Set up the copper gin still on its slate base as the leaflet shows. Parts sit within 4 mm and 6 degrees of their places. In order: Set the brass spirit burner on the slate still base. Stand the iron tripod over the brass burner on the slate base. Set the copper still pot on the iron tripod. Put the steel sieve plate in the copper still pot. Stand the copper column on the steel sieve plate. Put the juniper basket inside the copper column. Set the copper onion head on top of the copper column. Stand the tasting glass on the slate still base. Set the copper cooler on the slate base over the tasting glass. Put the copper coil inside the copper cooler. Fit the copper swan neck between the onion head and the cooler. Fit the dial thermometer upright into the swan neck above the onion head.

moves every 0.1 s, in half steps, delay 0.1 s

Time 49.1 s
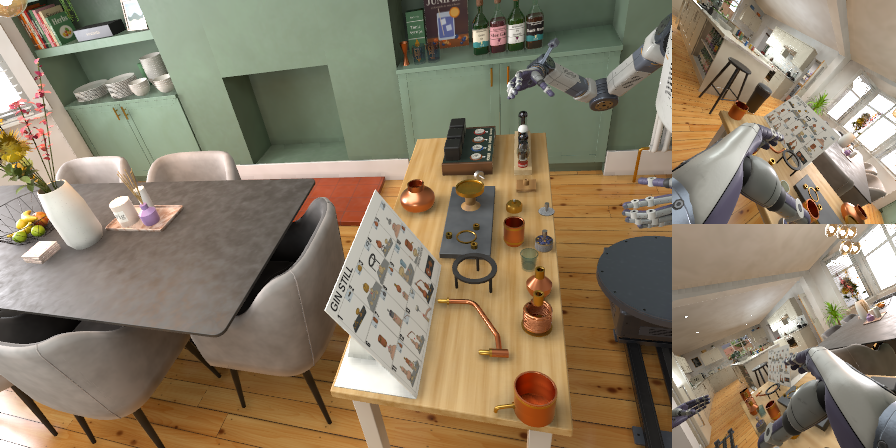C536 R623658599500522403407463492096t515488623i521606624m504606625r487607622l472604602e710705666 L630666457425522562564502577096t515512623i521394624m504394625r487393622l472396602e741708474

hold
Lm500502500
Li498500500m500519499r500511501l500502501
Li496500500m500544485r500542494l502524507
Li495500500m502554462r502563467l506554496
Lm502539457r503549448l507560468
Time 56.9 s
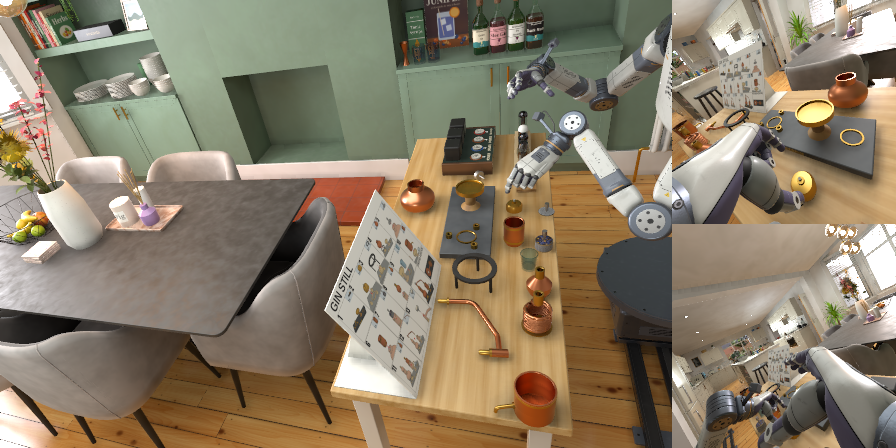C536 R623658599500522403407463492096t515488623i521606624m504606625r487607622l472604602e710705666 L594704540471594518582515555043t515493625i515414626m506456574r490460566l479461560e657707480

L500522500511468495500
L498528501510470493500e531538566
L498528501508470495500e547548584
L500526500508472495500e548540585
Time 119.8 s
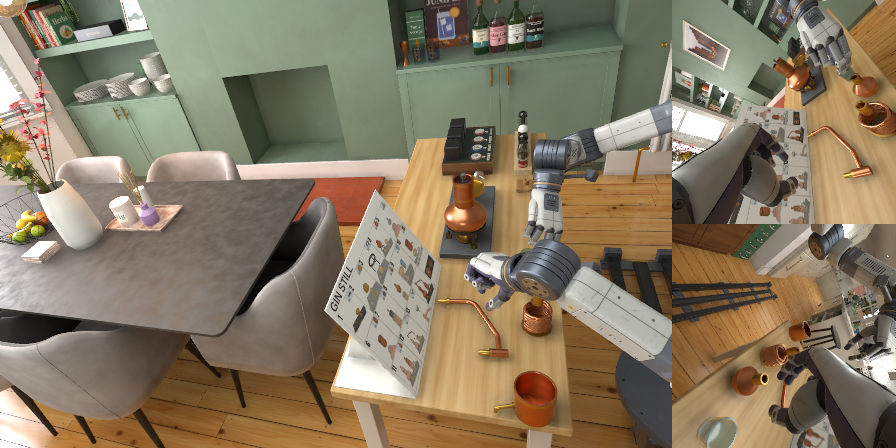C536 R580696457464593502495500400037t515521624i523572625m507573625r490540566l479539560e638684542 L537673407467594510511515402014t515474624i516433626m506456574r490460566l479461559e612666334

R508514483
R503504493
hold
hold
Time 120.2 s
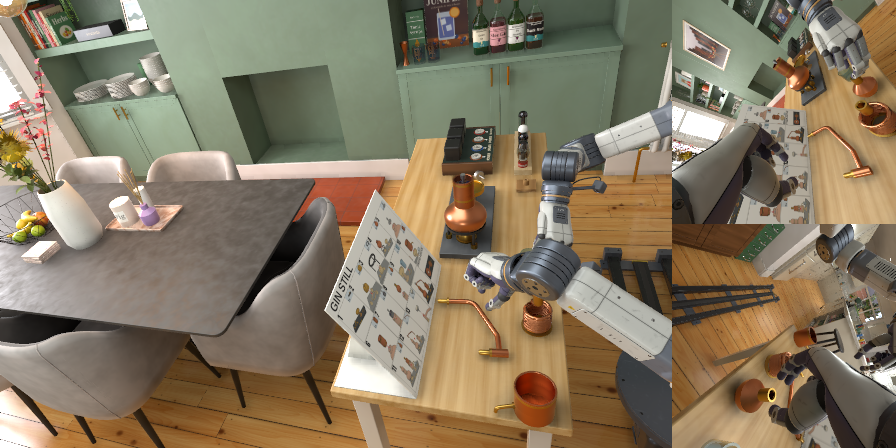C536 R582700452464593501496500400037t515521624i523572625m507573625r490540566l479539560e638686539 L537673407467594510511515402014t515474624i516433626m506456574r490460566l479461559e612666334

R497518502t500505500i500496500m500495500
R492536503
R491544501t500501500i500499500m500499500
R491538501t501505499i500498500m500498499l500500499
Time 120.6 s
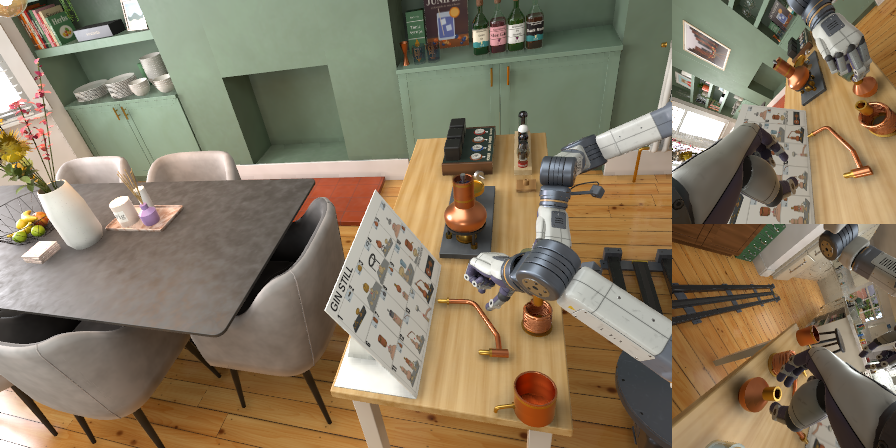C536 R582704453464593501496500400029t515525624i523569625m507568625r490540566l479539560e639687539 L537673407467594510511515402014t515474624i516433626m506456574r490460566l479461559e612666334

R496522501t501500500i500501500m500499500l500501500
Rt501506499i500497499m500496499r500500499l500500499
Rt501511498i500494499m500494499r500500497l501500498
Rt501516496i499492499m499493498l501500497
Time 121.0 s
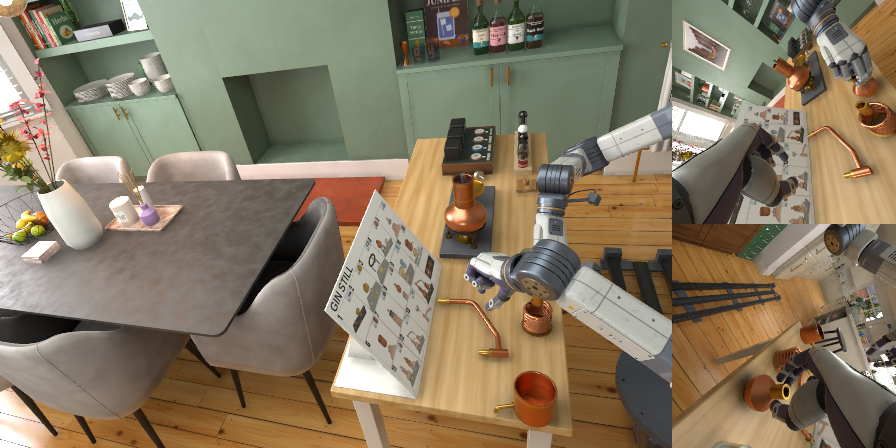C536 R581708453464593501496500400023t516529624i523567625m507566625r490540565l478539559e640689539 L537673407467594510511515402014t515474624i516433626m506456574r490460566l479461559e612666334

Rt499500501i500498501m500500501r500500501l500500501
Ri500501500m500500501
Rt500508498i500497499m500495499r500501500l500501500
R500502500t502519493i499492497m500490496r500500497l501500497
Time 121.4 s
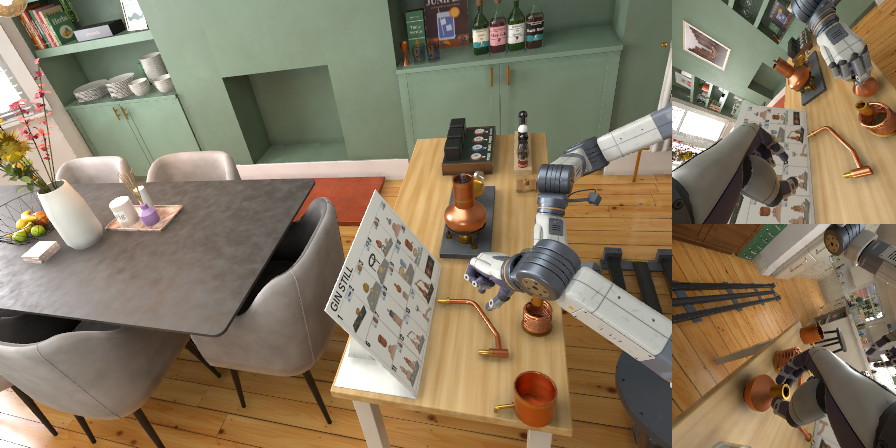C536 R581708453464593501496500400018t515532624i523565625m506565625r490540565l478539559e641689539 L537673407467594510511515402014t515474624i516433626m506456574r490460566l479461559e612666334

R500498500t502521492i499491497m499490495l501501497
R499480503t502521492i499489497m499488495r500500497l501500498
R496456505r500500497l500500498
R492428513t501519493l500500498
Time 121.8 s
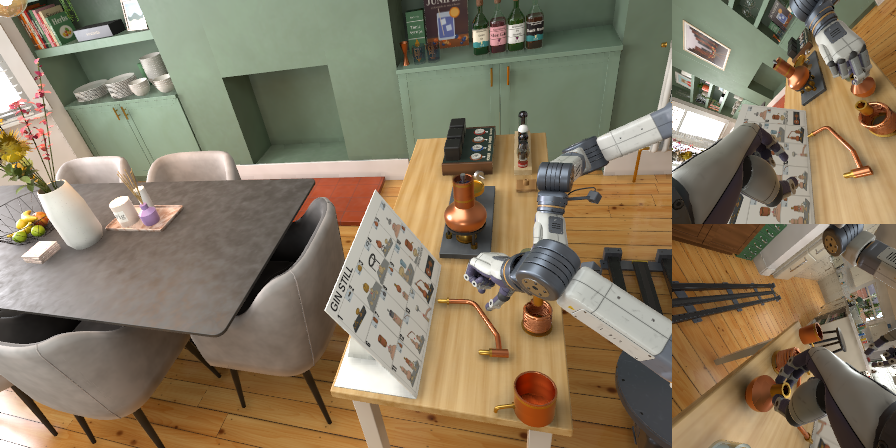C536 R581706453464593501496500400012t516535623i524563624m505563624r490540562l479540556e640689539 L537673407467594510511515402014t515474624i516433626m506456574r490460566l479461559e612666334

R489408519i498490497r500500497l500500498
R486398523
R486392523t501520492r499501498l500501498
R486390526
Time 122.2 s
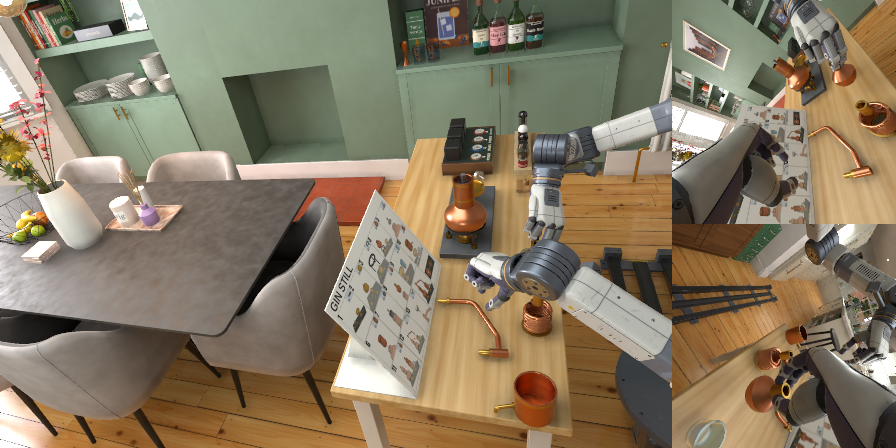C536 R578687457464593501496500400012t516535623i524562624m505562625r491540558l479540553e635680541 L537673407467594510511515402014t515474624i516433626m506456574r490460566l479461559e612666334

R486392526
R484394527r500501499l500501499
R484394527
R481398536
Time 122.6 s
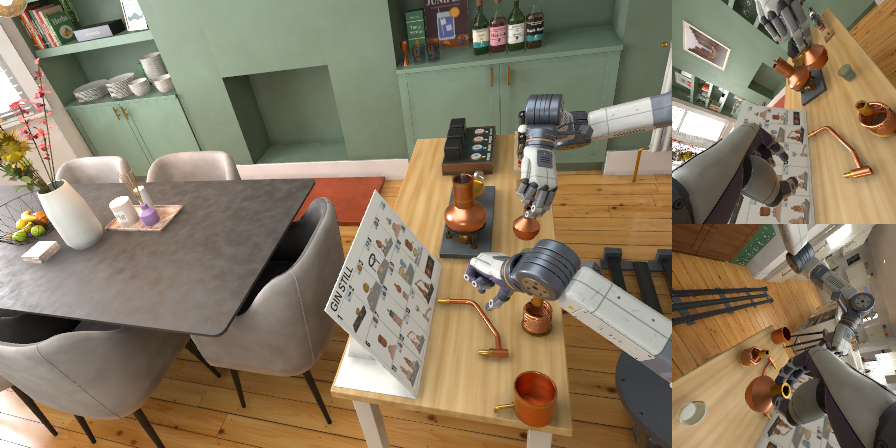C536 R575665463464593501496500400012t516535623i524562625m505562625r490541557l478541552e629667541 L537673407467594510511515402014t515474624i516433626m506456574r490460566l479461559e612666334

R474408548r500501499
R463424564
R454442580
R449464590
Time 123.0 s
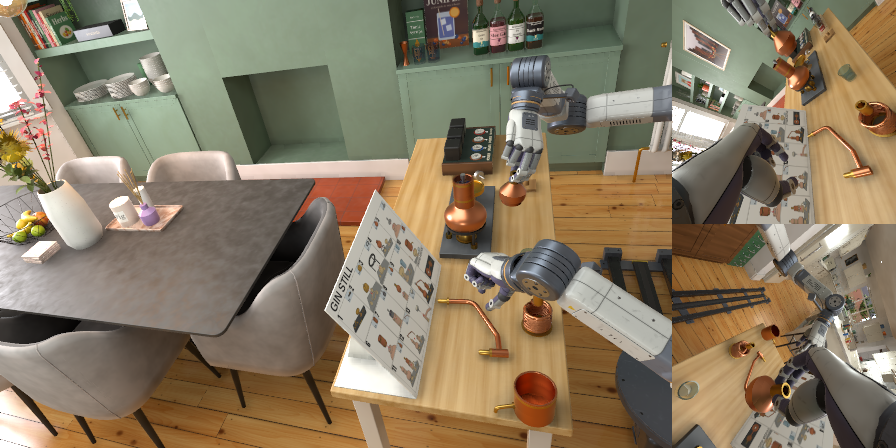C536 R569647474464593501497500400012t516535623i524562625m505562625r490542556l478542551e626655542 L537673407467594510511515402014t515474624i516433626m506456574r490460566l479461559e612666334

R447482594
R446490597
R446492597t500519492r500501499
R449498590
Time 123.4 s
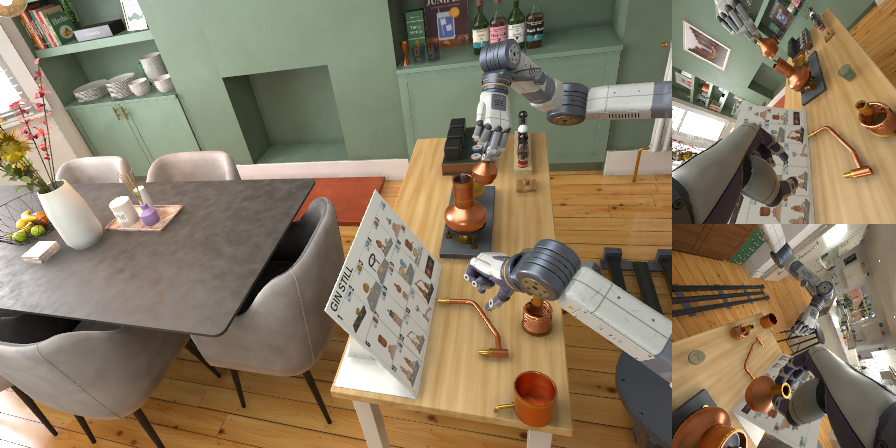C536 R558643494464593501497499400012t516535623i524562625m505562625r490542556l478542551e628649546 L537673407467594510511515402014t515474624i516433626m506456574r490460566l479461559e612666334

R455502582
R465508563
R477512541
R489510519
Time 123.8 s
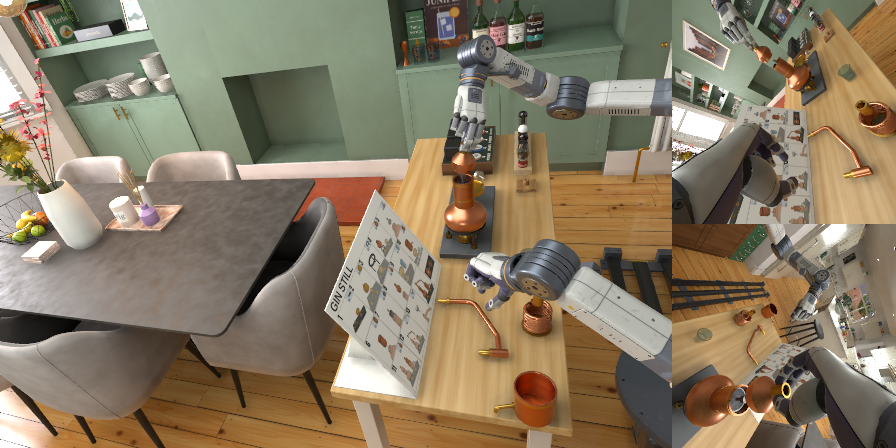C536 R550644509464593501497499400012t515535623i524562625m505562625r490543556l478542551e628645548 L537673407467594510511515402014t515474624i516433626m506456574r490460566l479461559e612666334

R497504507
hold
hold
R500506500499500496500
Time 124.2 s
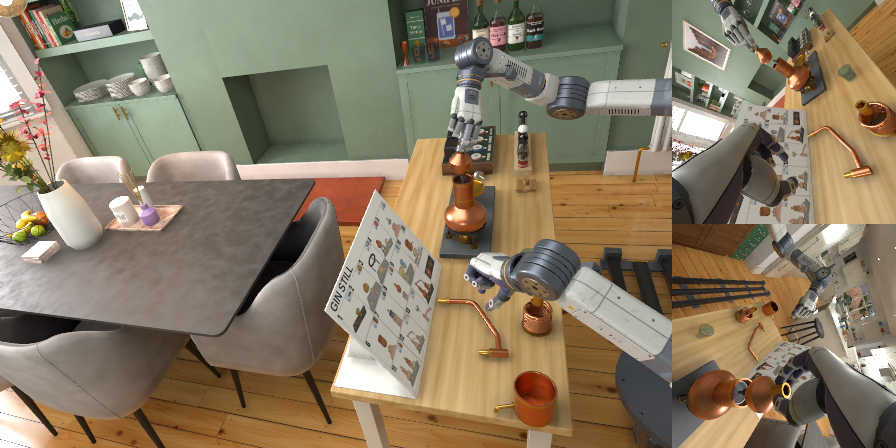C536 R549645510464593501496500400012t515535623i524562625m505562625r490543556l478542551e628645548 L537673407467594510511515402014t515474624i516433626m506456574r490460566l479461559e612666334

R498514501497500492500
R498518501496500491500
R498520501496500491500
R498518501497500492500
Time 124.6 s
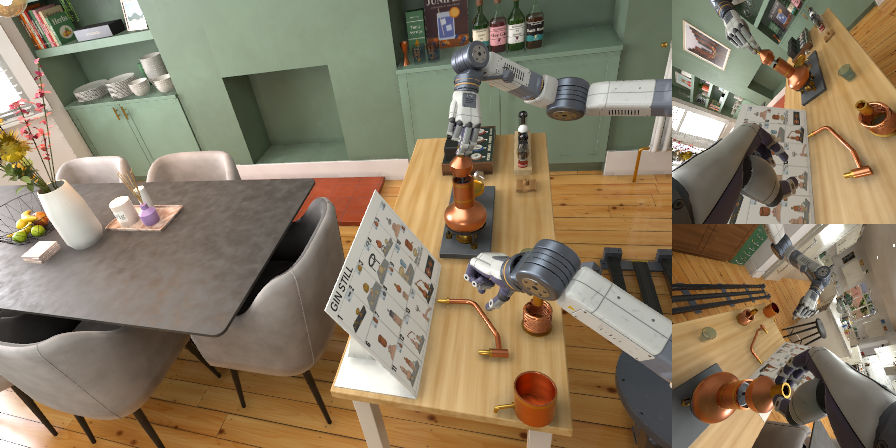C536 R549648511469595499496498400012t515535623i524562625m505562625r490543556l478542551e628646547 L537673407467594510511515402014t515474624i516433626m506456574r490460566l479461559e612666334

R498518501496500493500t500519493i498489496m501489495
R500518500
R500520500
R500520500
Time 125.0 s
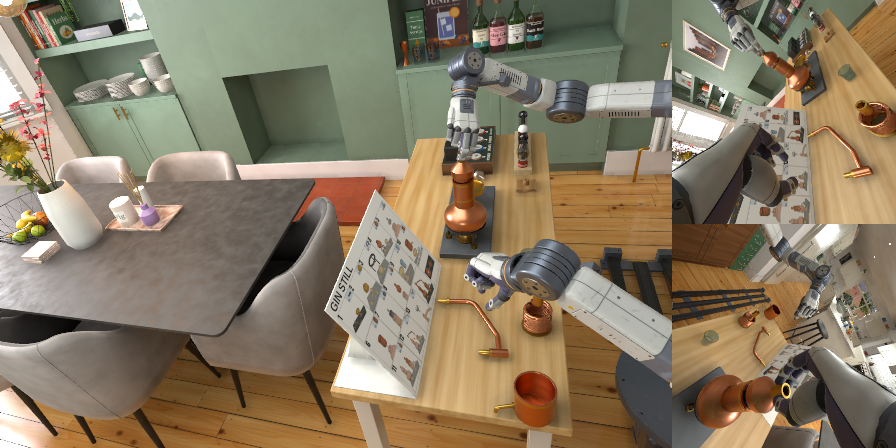C536 R549652511473596497496496400012t515535623i524561624m506563625r490543556l478542551e627647546 L537673407467594510511515402014t515474624i516433626m506456574r490460566l479461559e612666334

R500516500
R500510500
hold
hold
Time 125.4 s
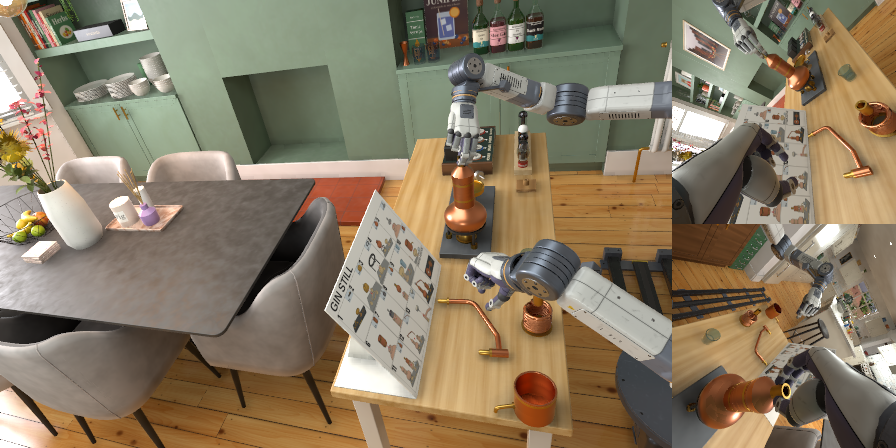C536 R549655511472596497496496400012t514534623i524561624m507563625r490543556l478542551e628650547 L537673407467594510511515402014t515474624i516433626m506456574r490460566l479461559e612666334

Rt502515495i498493498m500492497
Rt501505498i499498499m500497499
R500498500t500499500i500501500m500501500
Rt500497500i500503500m500503500
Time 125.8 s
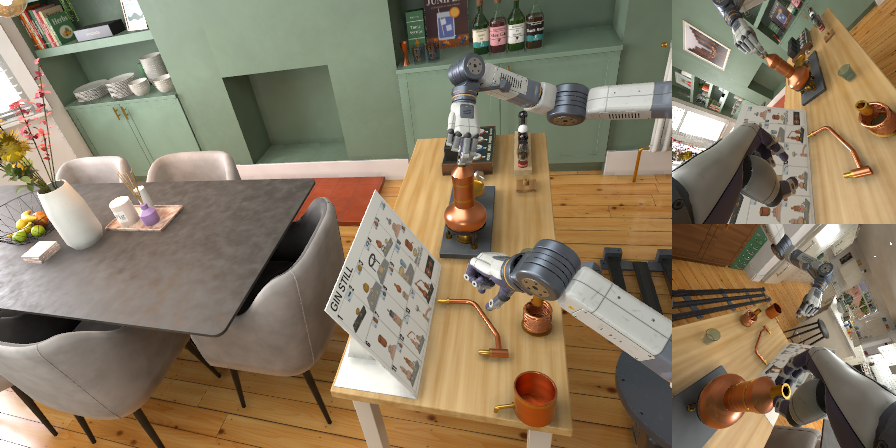C536 R549655511472596497496496400014t514533623i524562624m507563625r490543556l478542551e628650547 L537673407467594510511515402014t515474624i516433626m506456574r490460566l479461559e612666334

Rt500495500i500505500m500505500
Rt500481501i501518501m500517500r500498504l500499501
Rt501479501i500520501m500518500l501498505
Rt501485500i500513500m500512500r500498507l500499504
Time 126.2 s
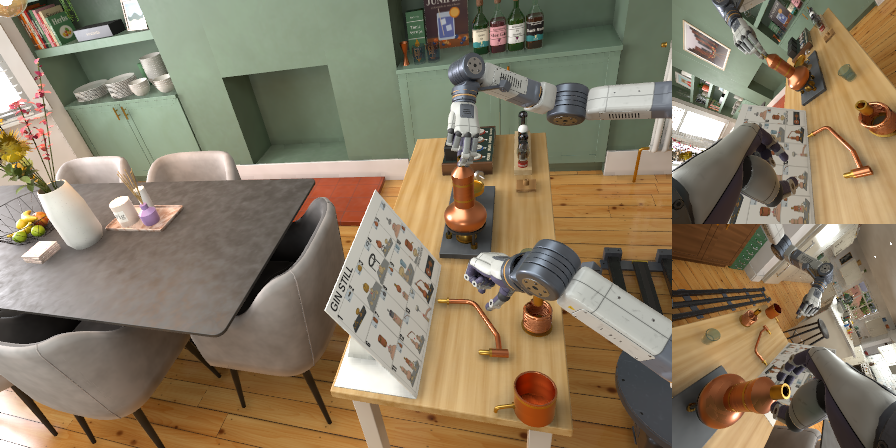C536 R549655511472596497496496400039t514521624i524575625m507576625r490542558l478541552e628650547 L537673407467594510511515402014t515474624i516433626m506456574r490460566l479461559e612666334

Rl500499503
Rt500498500r500500504l500500502
Rr500500502
Rr500500502l500500502
Rr500500502
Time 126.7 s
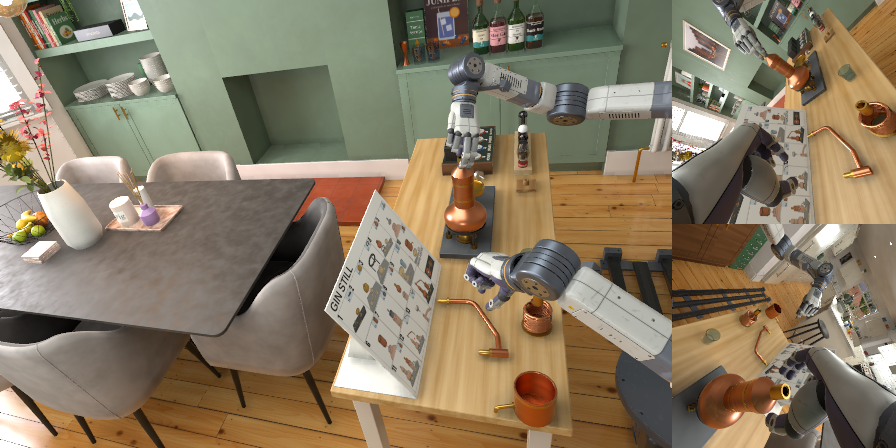C536 R549655511472596497496496400058t515510624i524583625m507583625r490540565l478540557e628650547 L537673407467594510511515402014t515474624i516433626m506456574r490460566l479461559e612666334

Rl500500502
Rl501500501
Rl501500501
R500496500
R503478501
R508458497500502500500
R524450482500506500500
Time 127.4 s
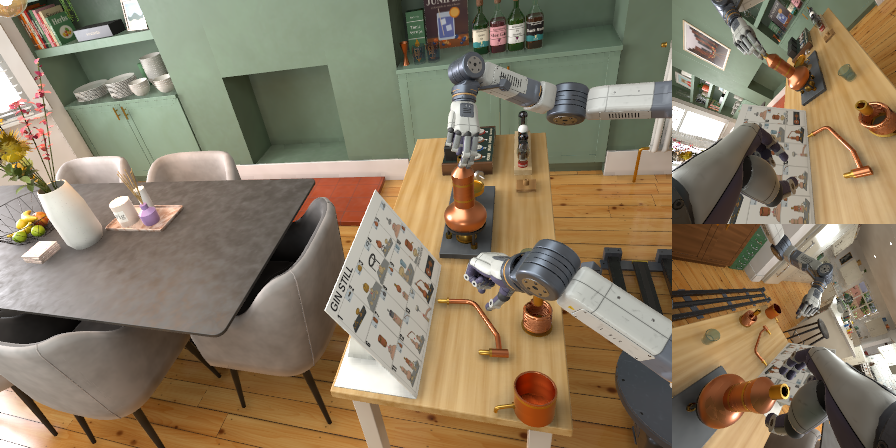C536 R549653511473596497496496400058t515510624i524583625m507583625r490541566l479539559e628649547 L537673407467594510511515402014t515474624i516433626m506456574r490460566l479461559e612666334

R539462465498510501500
R547514458496514501500e524542530
R547566455496520501500
R546596453493522500500
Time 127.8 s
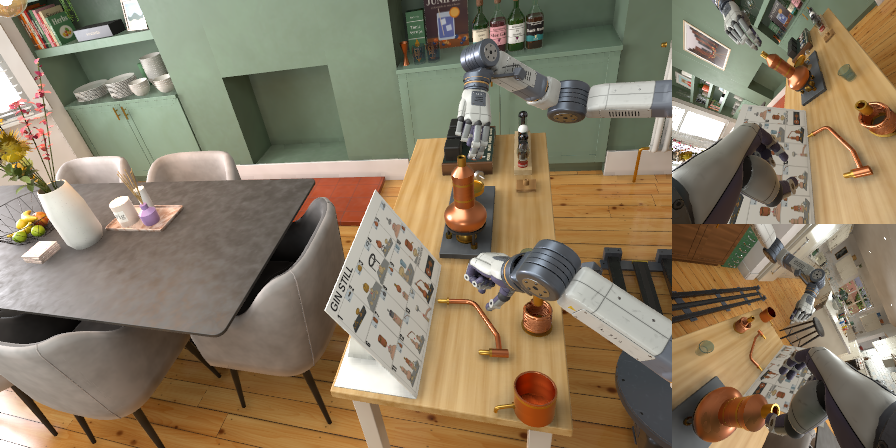C536 R556648505472596498490495401058t515510624i524583625m507583625r490541566l479539559e630650549 L537673406467594510511515402014t515474624i516433626m506456574r490460566l479461559e612666334

R545598452494522502500
R547596451494522502500
R548594452494522502500
R548596452494522502500
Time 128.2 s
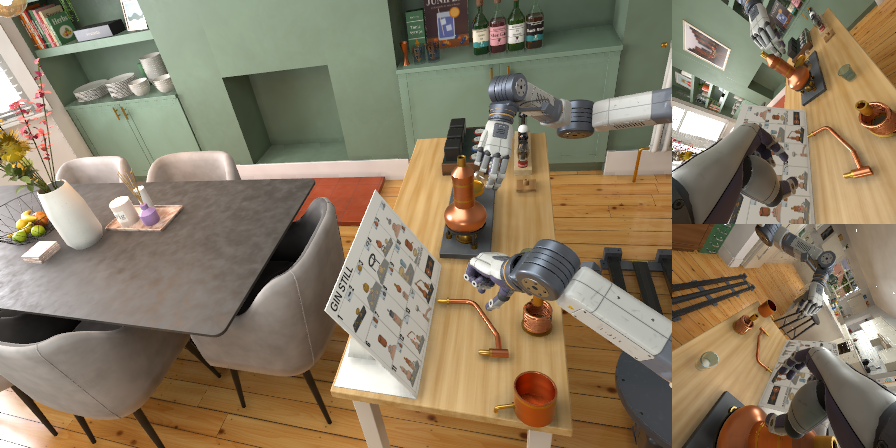C536 R565667495471596499474491404058t515510624i524583625m507583625r490541566l479539559e639668555 L537673407467594510511515402014t515474624i516433626m506456574r490460566l479461559e612666334

R548598452494522502500
R547598451494522502500
R547596451494520502500
R543588456496518501500
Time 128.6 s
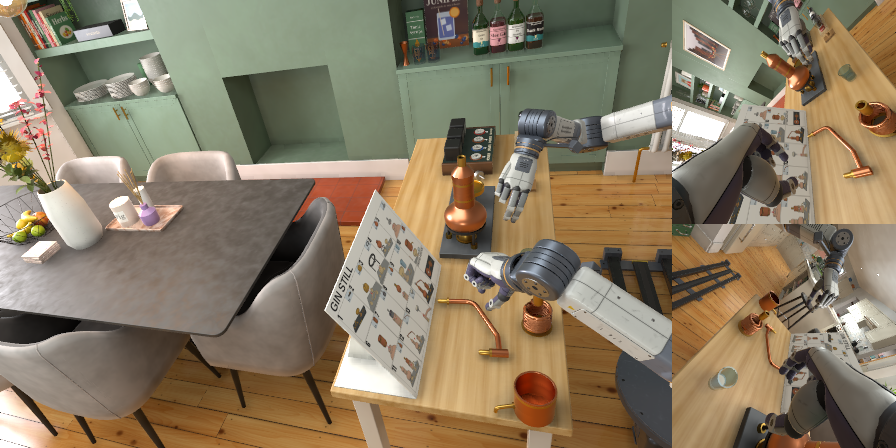C536 R575687485469595500459487410058t515510624i524583625m507583625r490541566l479539559e650683556 L537673407467594510511515402014t515474624i516433626m506456574r490460566l479461559e612666334

R537578462496516501500
R528564470497512502500
R519546478498508501500
R510524489
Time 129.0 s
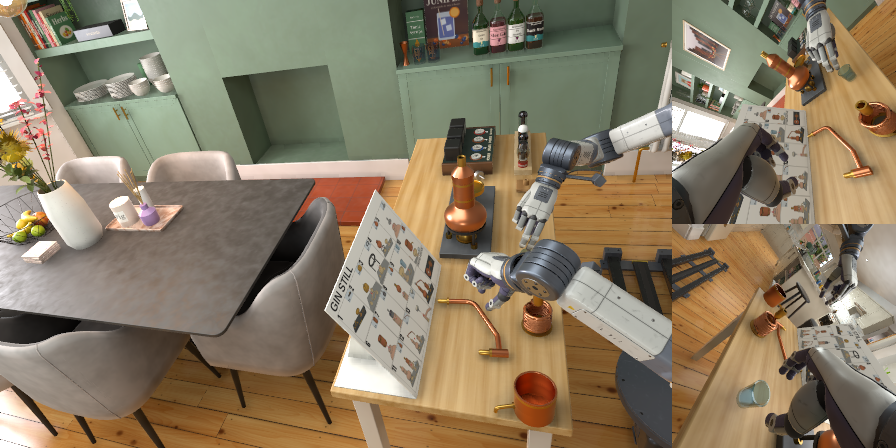C536 R582704477468595500449483416058t515510624i524583625m507583625r490541566l479539559e658694553 L537673407467594510511515402014t515474624i516433626m506456574r490460566l479461559e612666334

R502510496
hold
hold
R497516499t500501500i500499501
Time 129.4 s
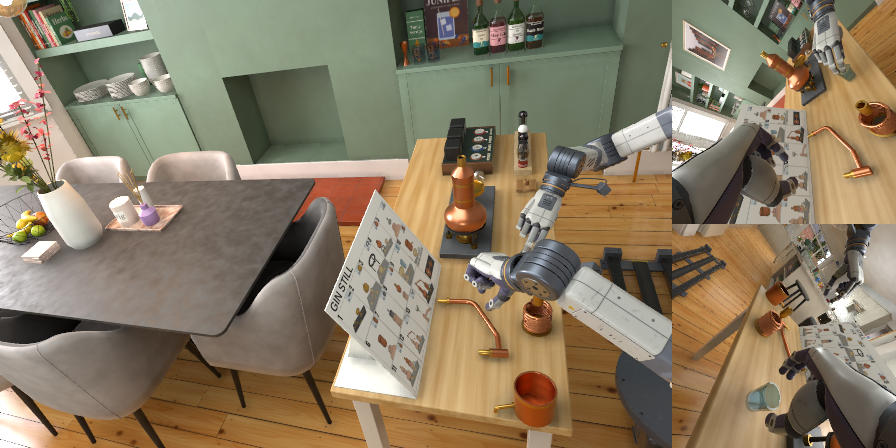C536 R584707475468595501447483417058t515510624i524583625m507583625r490541566l479539559e660696552 L537673407467594510511515402014t515474624i516433626m506456574r490460566l479461559e612666334

R494534502501500502500t501507500i499496501m500497500r500500499
R493544500t500504500i500497500r500499500
R494538502498500501500t501509499i500495499m500495499r500500499l500500499
R496522501t500499500i500499500m500499500r499500500l500499500
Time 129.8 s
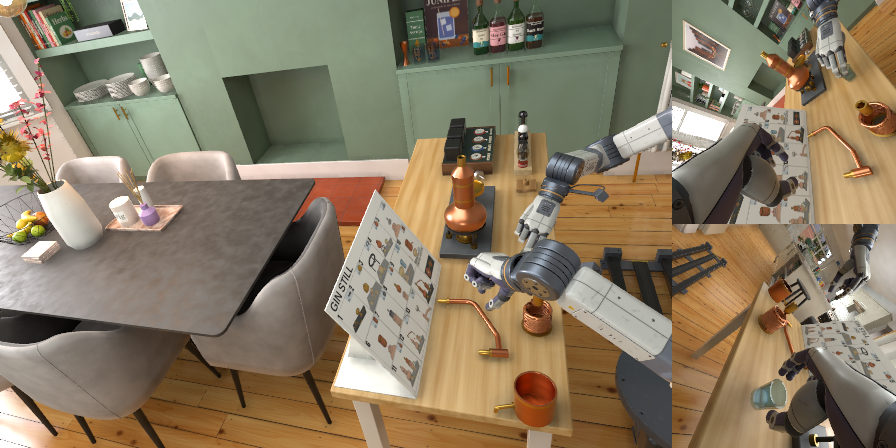C536 R583713475468595501447483417051t515515624i523580626m507581625r490540566l479539559e662698552 L537673407467594510511515402014t515474624i516433626m506456574r490460566l479461559e612666334

Ri500501500
R500502500r500500501l500500501
hold
Rt500505500i500495500m500495500
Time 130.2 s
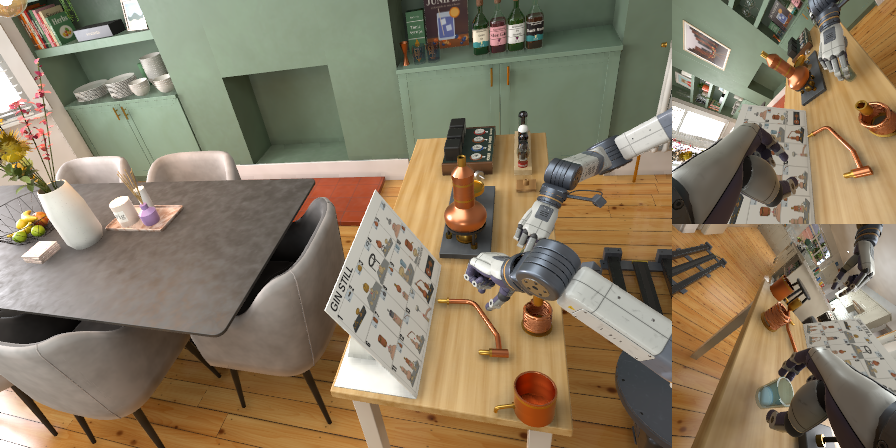C536 R582716475468595500448482417051t515514624i524580625m507580625r490540566l479539560e663699552 L537673407467594510511515402014t515474624i516433626m506456574r490460566l479461559e612666334

Ri500495500
Rt500505500i500495500m500495500
Rt500504500i500495500m500495500
Rt500504500i500495500m500495500
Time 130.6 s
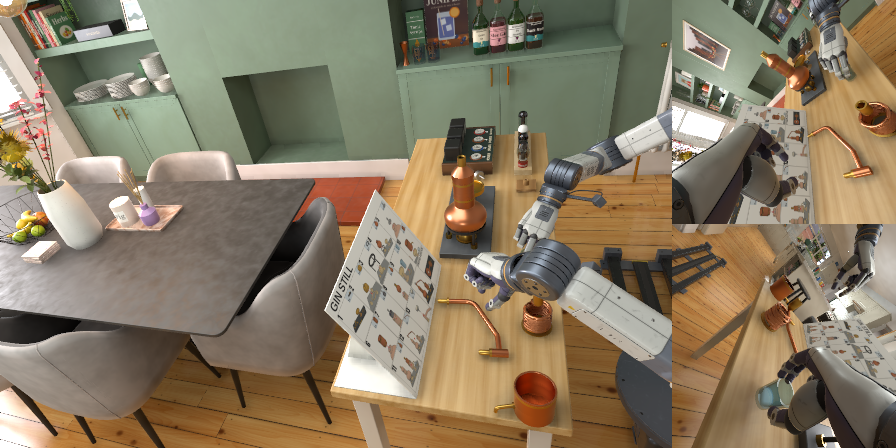C536 R582716475468595500448482417040t515519624i524574625m507574625r490540566l479539560e663699552 L537673407467594510511515402014t515474624i516433626m506456574r490460566l479461559e612666334

Rt500499500i500495500m499500500
Ri500495500m500501500
Rt500507499i500498500m500496499r500500499l500500499
Rt501515497i499497499m500493498r500500497l501500497
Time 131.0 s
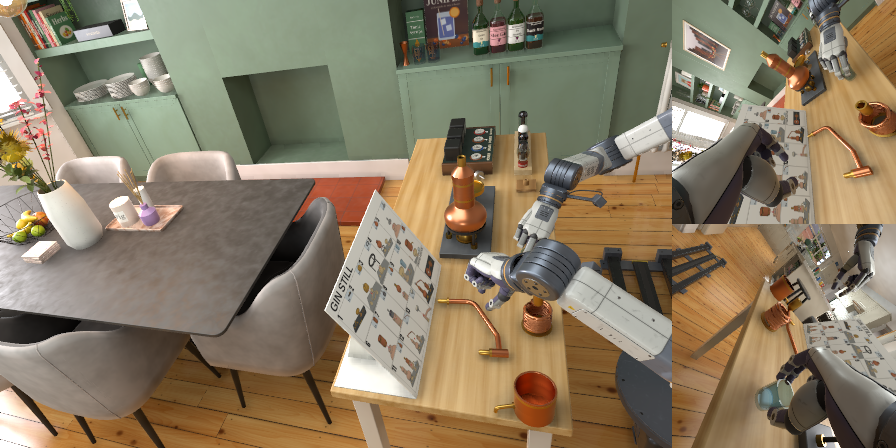C536 R582716475468595500448482417039t515518625i524570626m506573626r490540566l478539560e663699552 L537673407467594510511515402014t515474624i516433626m506456574r490460566l479461559e612666334

Rt501512498i499498499m500495499
R501496502t501512498i499496499m500494499r500500497l501501497
R503482505501502502500t500512498i499495499m500494498r500500497
R506466517501506502500t500513498i500494499m500492498r500500497l500500498
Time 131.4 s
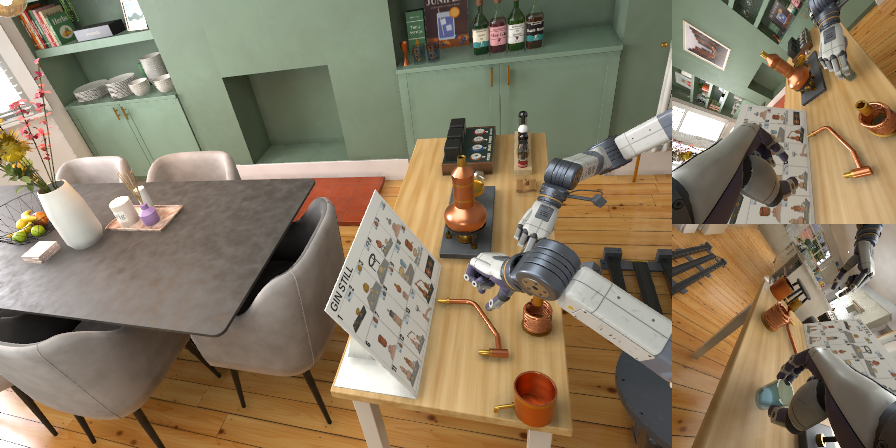C536 R582715476468595500448482417036t516521624i523571625m506572626r490540563l479540556e663699552 L537673407467594510511515402014t515474624i516433626m506456574r490460566l479461559e612666334

R516452540500514500500r500500497l500500498
R527442564499522498500t501514497r500500497l500500498
R532436579500528500500i499494499l500501498
R531438587500528500500t501516496i499493498m499492497r500501497l500501498
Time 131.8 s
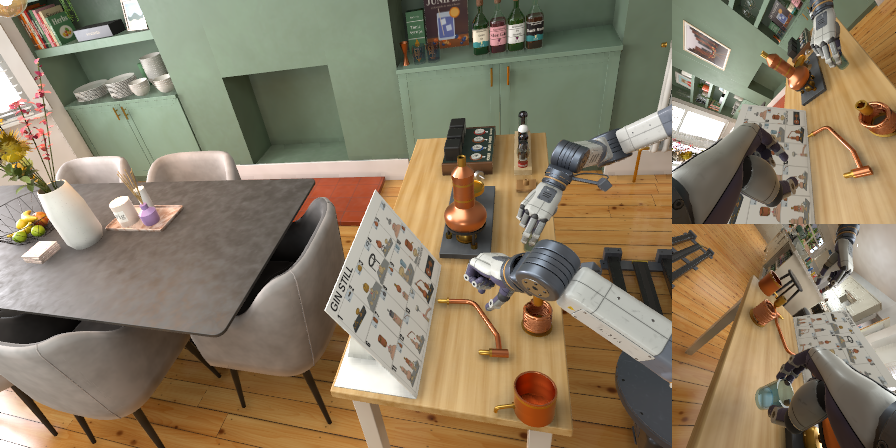C536 R586705485468595504438482423035t516521624i524570625m507572625r490540559l479540554e666696557 L537673407467594510511515402014t515474624i516433626m506456574r490460566l479461559e612666334

R523448590500528500500t501518496i499492498m499491497l500501498
R513458594502528499500
R506470587502532499500r499501499l500501499
R498480578500536500500
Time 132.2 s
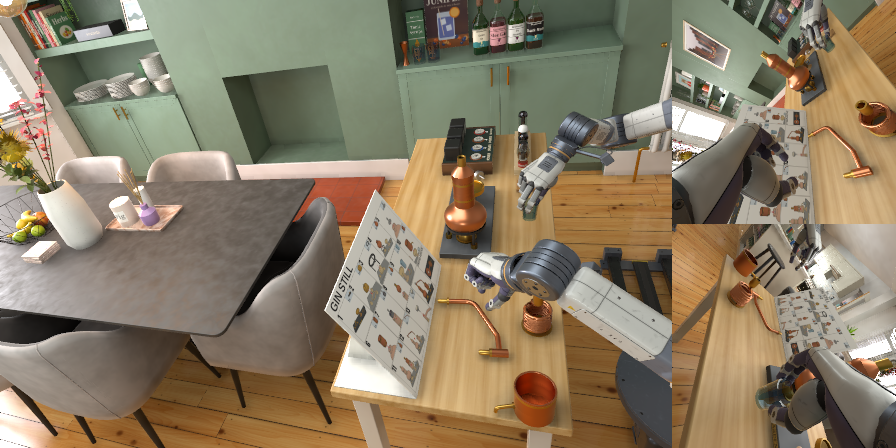C536 R591694504469594511424482438035t516521624i524570625m506572625r490541557l478541551e674689567 L537673407467594510511515402014t515474624i516433626m506456574r490460566l479461559e612666334

R491490578500538500500
R485496584500538500500r500502499
R482498590502538499500
R482500593502538499500
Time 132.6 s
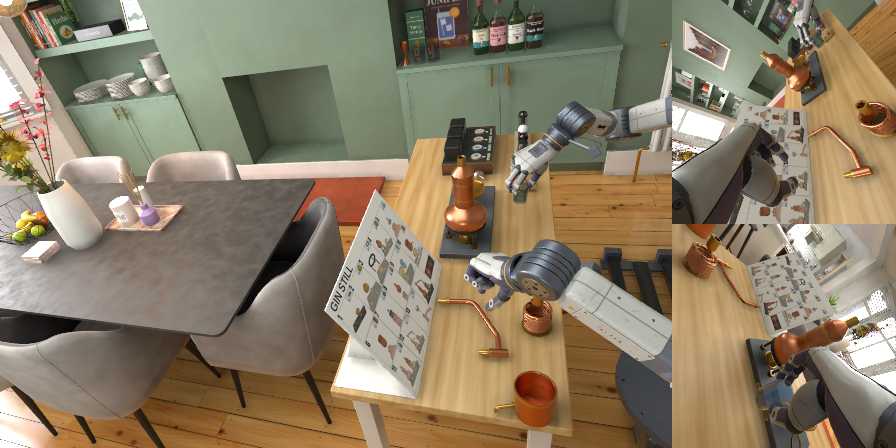C536 R589693521473595518410482460035t516521624i524570625m506572625r490543556l478542551e680686571 L537673407467594510511515402014t515474624i516433626m506456574r490460566l479461559e612666334

R481500591500538500500
R482500593500538500500
R481500589501538502500
R479502581503538501500
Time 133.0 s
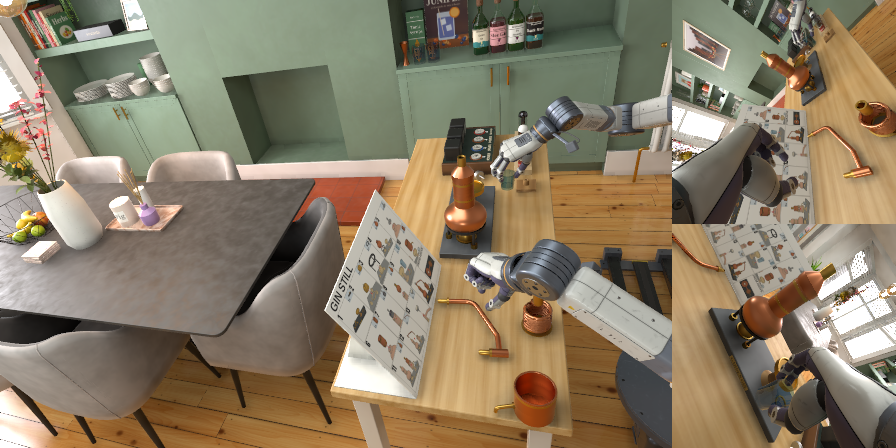C536 R586693541480595525403483486035t516521624i524570625m506572625r490543556l478542551e683684573 L537673407467594510511515402014t515474624i516433626m506456574r490460566l479461559e612666334

R479506566502538499500
R476510554500536500500
R464522552500528500500
R452532555503522501500
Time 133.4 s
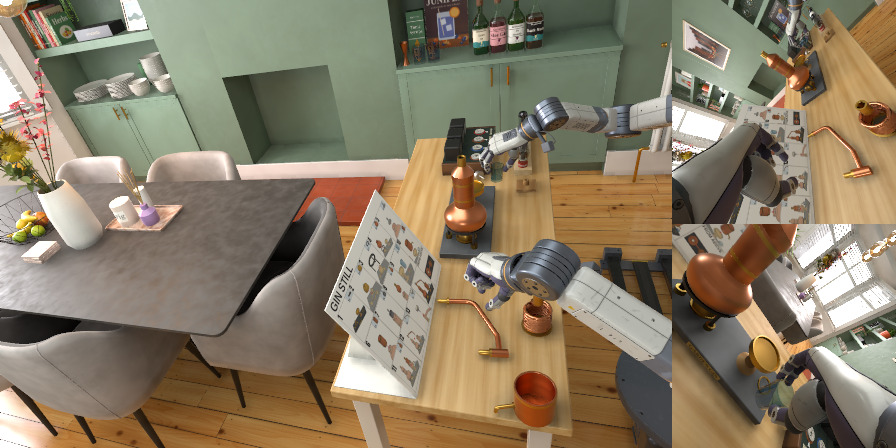C536 R581694555487595529402483512035t516521624i524570625m506572625r490543556l478542551e681685572 L537673407467594510511515402014t515474624i516433626m506456574r490460566l479461559e612666334

R443542549503520501500
R440546536501520502500
R446542523500516500500
R458530513500510500500
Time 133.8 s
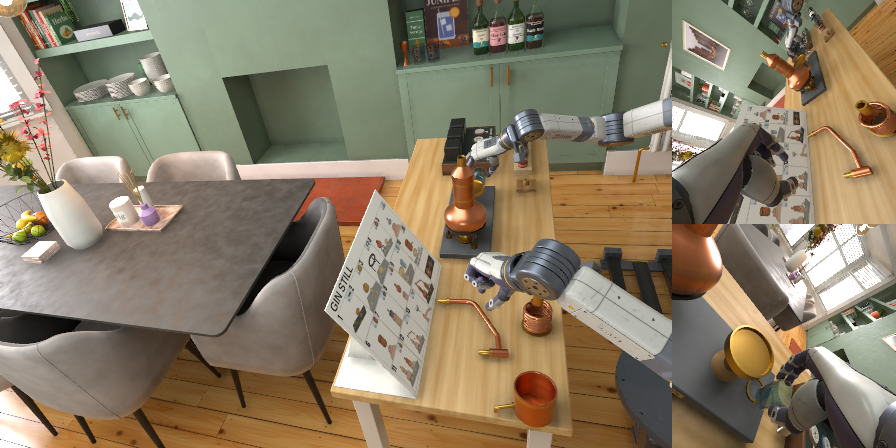C536 R570703564491595531405483526035t516521624i524570625m506572625r490543556l478542551e674688567 L537673407467594510511514402014t515474624i516433626m506456574r490460566l479461559e612666334

R479516504501506502500
R493506500501502502500
hold
Rt500518496
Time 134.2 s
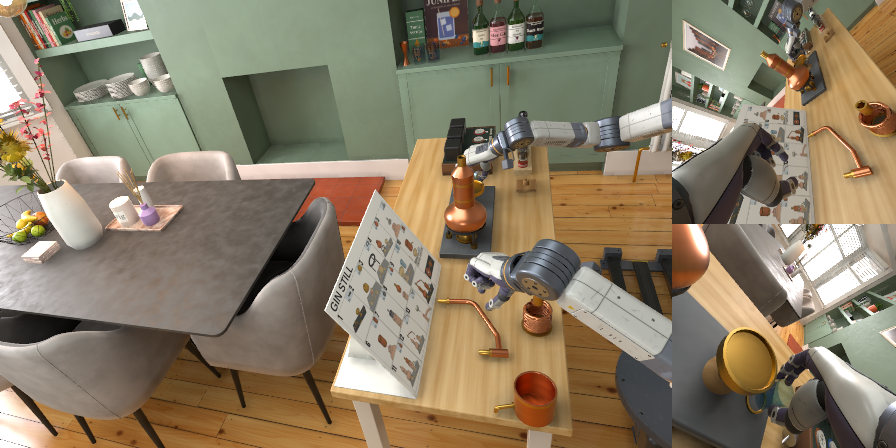C536 R566706565492595532406483529035t516521624i524570625m506572625r490543556l478542551e669689564 L537673407467594510511515402014t515474624i516433626m506456574r490460566l479461559e612666334

R500500500
R497508499499500498500
R496518501498500497500
R497520499
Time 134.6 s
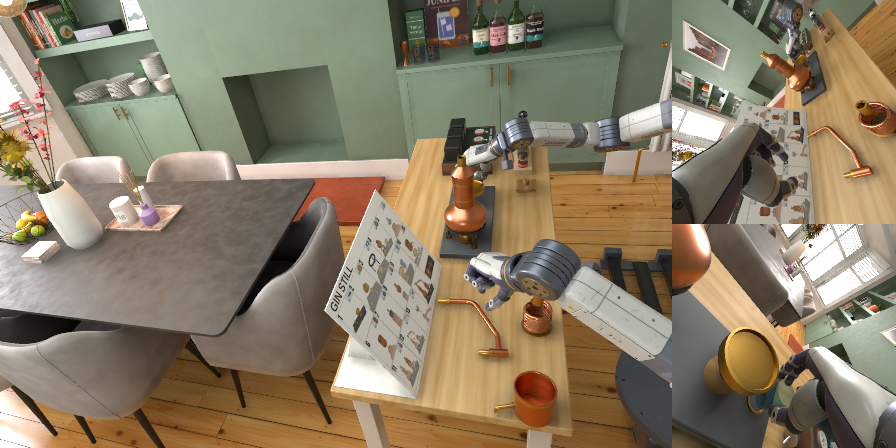C536 R566707565493595531406483529035t515521624i524570625m506572625r490543556l478542551e669689564 L537673407467594510511515402014t515474624i516433626m506456574r490460566l479461559e612666334

R499518498
R500510500
hold
hold
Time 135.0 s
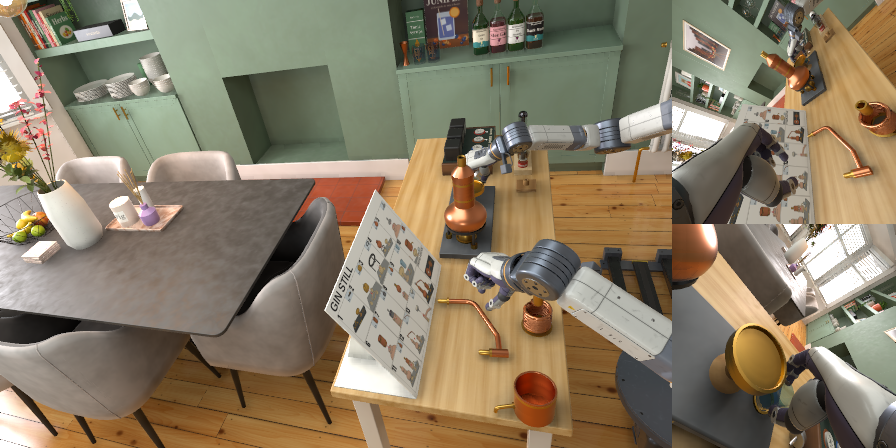C536 R565710565493595531406484529035t515521624i524570625m506572625r490543556l478542551e669691563 L537673407467594510511515402014t515474624i516433626m506456574r490460566l479461559e612666334

hold
Lt500501501i499498501m500500501
Lt500509502i500488502m500499512
Lt500522502i503476502m499490532
Lt500531499i507469499m498461546
Lt500528496i507475496m499443535
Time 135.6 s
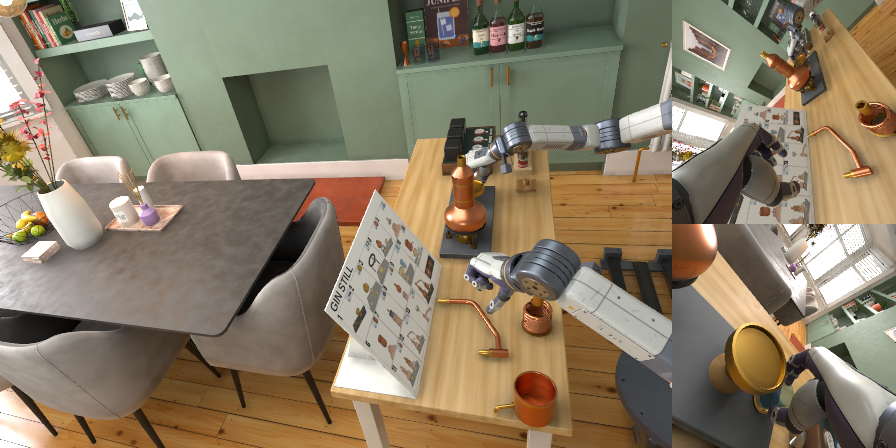C536 R565710565494595531406484529035t515521624i524570625m506572625r490543556l478542551e669690563 L537673407467594510511515402032t515484626i516419628m506455590r490460566l479461559e612666334

Li505487497m501456516
Lt500508498m502474502
Li501498499m502489499
hold
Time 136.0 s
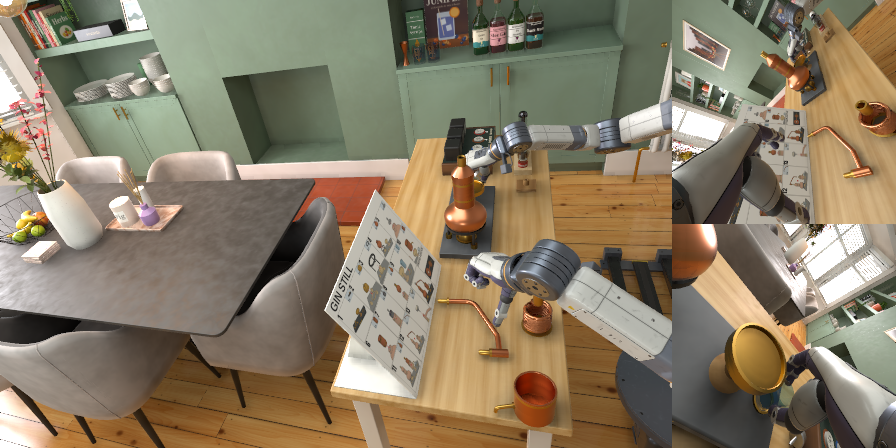C536 R565710565494595531406484529035t515521624i524570625m506572625r490543556l478542551e669690563 L537673407467594510511515402096t515511623i523395625m506399626r490460566l479461559e612666334

Lm500498500
hold
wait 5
Rt500517496 L502500499500498500500t500498501i500502501m500503500
Rt500508499i499497499m500496499 L503496493500492500500m500502500
